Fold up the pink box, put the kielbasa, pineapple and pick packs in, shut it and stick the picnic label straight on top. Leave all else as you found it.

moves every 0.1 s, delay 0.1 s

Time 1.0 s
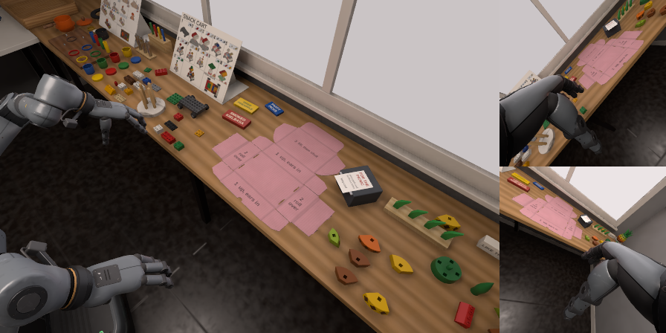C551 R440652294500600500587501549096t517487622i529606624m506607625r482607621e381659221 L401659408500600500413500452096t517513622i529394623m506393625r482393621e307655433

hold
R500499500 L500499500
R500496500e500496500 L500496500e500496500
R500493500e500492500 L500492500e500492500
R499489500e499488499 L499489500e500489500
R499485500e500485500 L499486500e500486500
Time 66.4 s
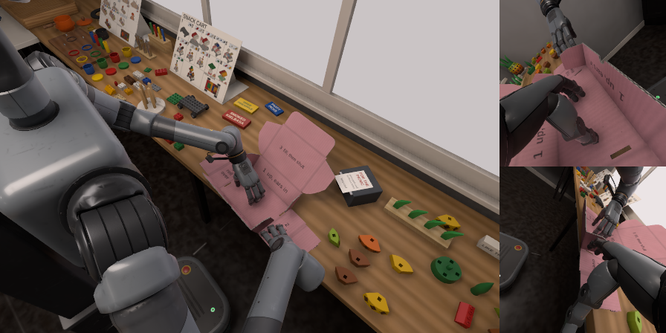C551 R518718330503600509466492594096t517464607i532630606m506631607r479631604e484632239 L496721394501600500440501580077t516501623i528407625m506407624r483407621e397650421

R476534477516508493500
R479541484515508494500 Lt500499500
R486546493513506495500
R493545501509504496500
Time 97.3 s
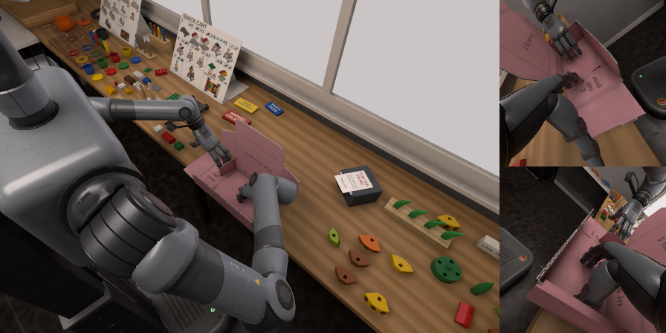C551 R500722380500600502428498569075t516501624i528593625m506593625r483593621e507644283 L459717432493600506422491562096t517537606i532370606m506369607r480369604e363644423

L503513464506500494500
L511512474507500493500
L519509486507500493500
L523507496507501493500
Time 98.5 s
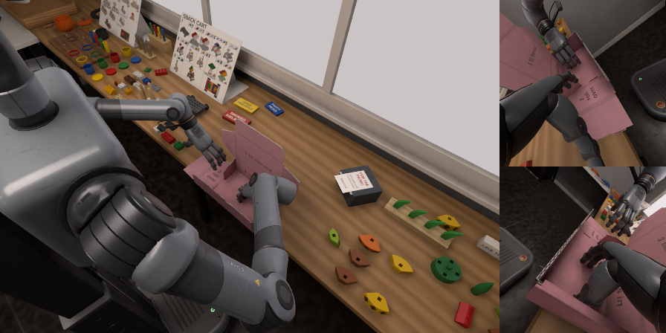C551 R500722380500600502428498569076t517501624i528593625m506593625r483593621e507644283 L451709429494600506421492561096t517537606i532370606m506369607r479368603e355642420

L455500504500496501500
L457502492500495501500
L462505480499494500500
Rm500502501 L467509472499493499500
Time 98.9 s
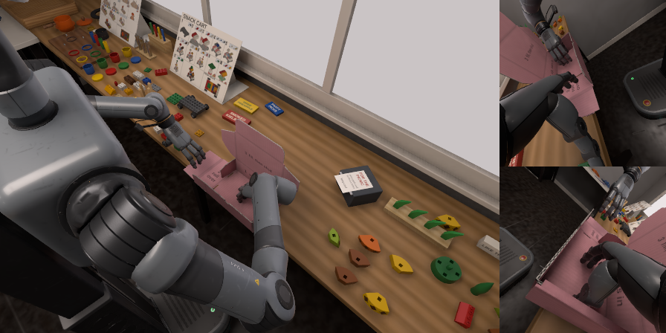C551 R500722380500600502428498569076t517500624i528593625m506593625r483593621e507644283 L432709428494600505417492555096t517537606i532370606m506369607r480369604e339632415

L471511468500493499500
L477511463500494500500
L488511459500495501500e487502464
L497508467500496501500e493506470
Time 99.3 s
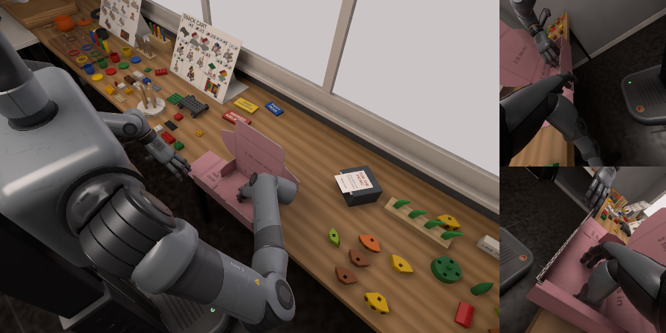C551 R500722380500600502428499569076t517501624i528593625m506593625r483593621e507644283 L420714413494600503412493547096t517537606i532370606m506369607r480369604e327627402

Rt500499500 L501503484500498500500
hold
hold
hold
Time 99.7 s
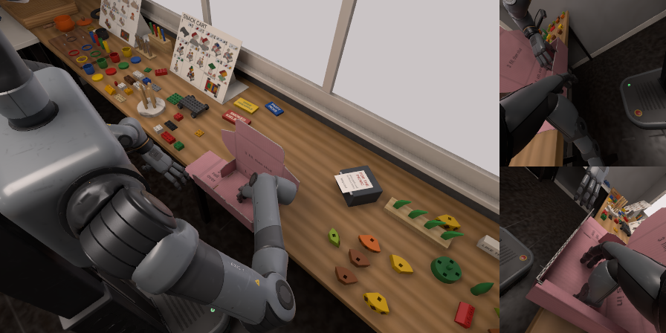C551 R500722380500600502428499569076t517501624i528593625m506593624r483593621e507644283 L420715407494600503411493544096t517537606i532370606m506369607r480369604e325628394

hold
hold
Le502508486
Le505516472
L500501500e507518466
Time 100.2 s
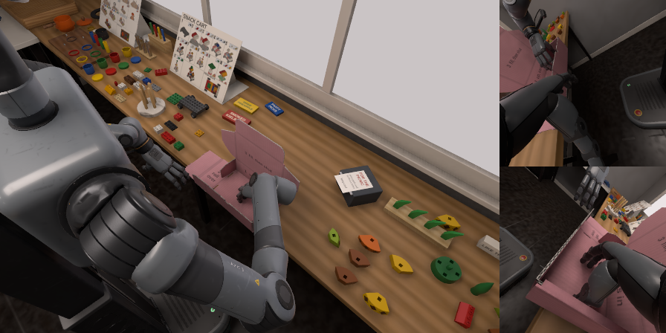C551 R500722380500600502428499569076t517501624i528593625m506593624r483593621e507644283 L420715407494600503411493544096t517537606i532370606m506369607r480369604e326629392

Rt500499499 Le510518466
Le512517466
Le515517466
Le518516467
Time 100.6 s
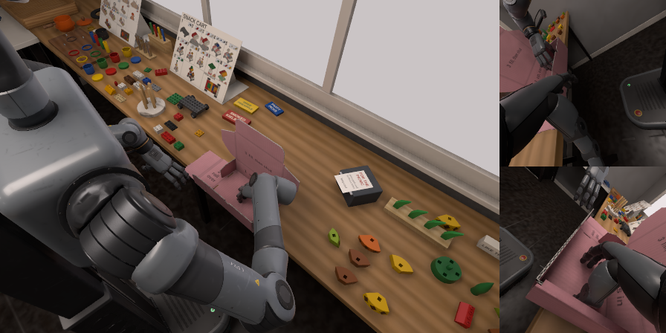C551 R500722380500600502428499569075t517501623i528593625m506593624r483593621e507644283 L420715407495600503411494544096t517537606i532370606m506369607r480369604e330637377

Rt500497500 L500501500e518513471
L500501500500499501500e511507483
Le504503495
hold
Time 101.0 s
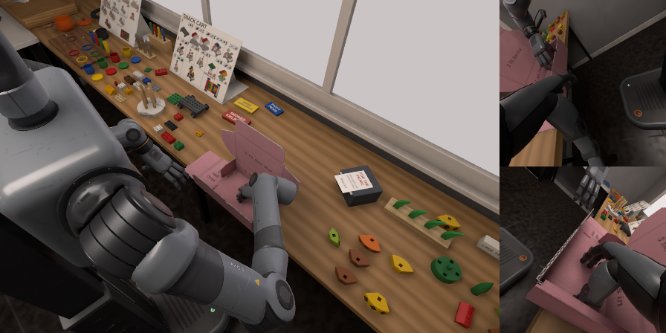C551 R500722380500600502428498569075t517501623i528593625m506593624r483593621e507644283 L420716407495600503411494544096t517537606i532370606m506369607r480369604e336642365

Rm500501502
hold
L504501498
L514504491
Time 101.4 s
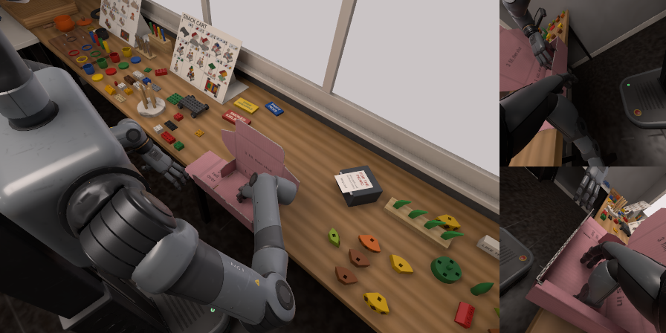C551 R500722380500600502428498569076t517500623i528593625m506593625r483593621e507644283 L420716407494600503410493544096t517537606i532370606m506369607r480369604e336643365

Rm500502501 L523506488
L523504502500501500500
L520500518500503500500e516516520
L522499524500505500500e518517525
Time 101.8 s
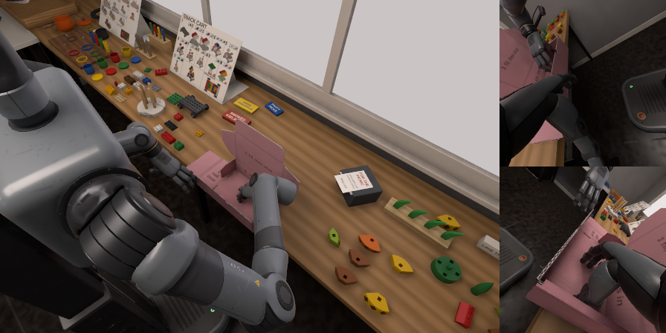C551 R500721380500600502428498569076t517500624i528593625m506593625r483593621e507644283 L428717405494600503411493545096t517537606i532370606m506369607r480369604e340646366

Rt500499500 L527499523500505500500
L534498522500505500500
L539498521499505500500r500499499
Rm500502500 L540502519498504501500
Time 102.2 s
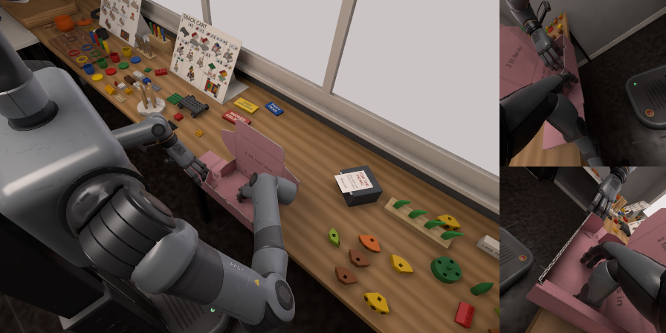C551 R500721380500600502428498569076t517500624i528593625m506593625r483593621e507644283 L441716415494600504415493552096t517537606i532370606m506369607r480370605e349654379

L538506514498504502500e536513525
L532507502497504503500
L524508491495504504500
L516507485495504504500
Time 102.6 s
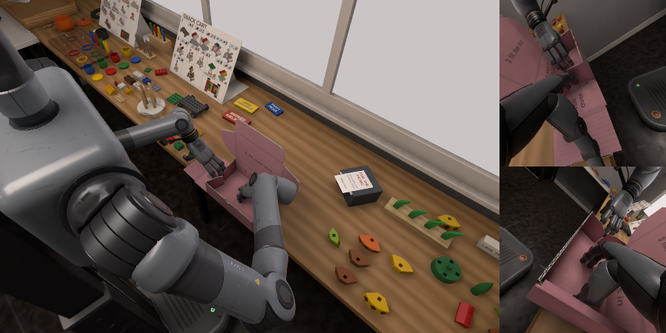C551 R500722380500600502428499569077t517500624i528593625m506593624r483593621e507644283 L455718418490600500419492558096t517537606i532371607m506369607r479369604e365659390

L510505482495503503500i500499499
Rm500501502 L504504480495502503500
Rt499500500 L497499481496501503500i500498499
L486485493502496498500
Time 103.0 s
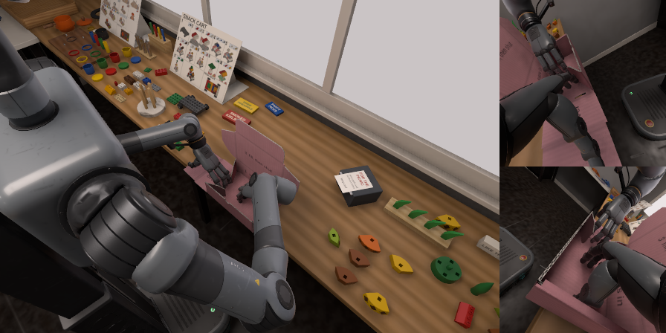C551 R500722380500600502428499569077t517500624i528593625m506593624r483593621e507644283 L458720410485599493422492562096t517537606i532371607m506369607r479369604e370661392

L476475508507492492500
L466485517506489490500e459487471
L464495520506490489500e463485470
L478486519510498489500
